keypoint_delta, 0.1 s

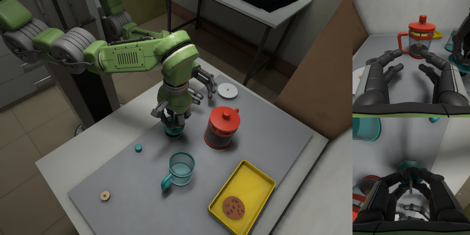R 10 521 364, 0 100 0, -83 0 56, 0, tips 18 -5 145, 18 5 146, -18 7 144, -18 -2 145. L 117 515 468, 53 24 -81, -84 0 -55, 36, tips 18 26 146, 18 -26 146, -18 -25 146, -18 26 146. Base. Camera 600, 3 81 59, 100 -4 0

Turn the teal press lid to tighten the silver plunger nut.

R501500500507500509491500492t500503498i500490495m500493497r500507496 L500500500t500499500i500501500m500500500r500500500 B500500500
